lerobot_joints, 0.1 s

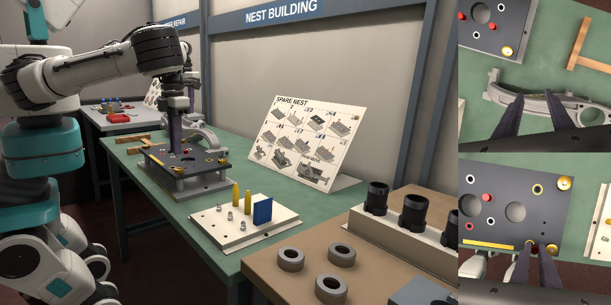R joints 108 46 -102 118 -78 86 67, 390 -177 123, -1 -1 -100, 6 -100 1, 16. L joints 107 26 -102 63 -74 93 -116, 581 202 179, 0 0 -100, -48 88 0, 44. Torso joints 330. Base. Camera 98 -1013 384, 48 83 -30, 87 -50 0
{"right_j1.pos": 108.0, "right_j2.pos": 45.7, "right_j3.pos": -102.2, "right_j4.pos": 117.5, "right_j5.pos": -78.3, "right_j6.pos": 85.6, "right_j7.pos": 66.5, "right_grip.pos": 12, "left_j1.pos": 107.1, "left_j2.pos": 26.1, "left_j3.pos": -102.3, "left_j4.pos": 62.9, "left_j5.pos": -74.4, "left_j6.pos": 92.9, "left_j7.pos": -116.0, "left_grip.pos": 34, "t1.pos": 329.9, "forward.pos": 0.0, "left.pos": 0.0, "turn_left.pos": 0.0}

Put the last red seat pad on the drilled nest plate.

{"right_j1.pos": 107.7, "right_j2.pos": 35.8, "right_j3.pos": -101.7, "right_j4.pos": 114.0, "right_j5.pos": -77.2, "right_j6.pos": 83.3, "right_j7.pos": 72.5, "right_grip.pos": 0, "left_j1.pos": 107.1, "left_j2.pos": 26.1, "left_j3.pos": -102.3, "left_j4.pos": 62.9, "left_j5.pos": -74.4, "left_j6.pos": 92.9, "left_j7.pos": -116.1, "left_grip.pos": 34, "t1.pos": 330.1, "forward.pos": -0.1, "left.pos": 0.1, "turn_left.pos": 0.0}
